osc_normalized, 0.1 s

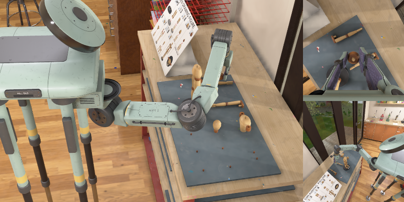R 735 229 150, 13 28 -95, 91 -42 0, 31. Base. Camera 348 -1246 1293, 4 75 -66, 100 -5 1

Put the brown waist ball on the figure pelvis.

[-0.071, -0.043, 0.126, 0.002, 0.003, -0.050, 0.66, 0.000, 0.000, 0.000]
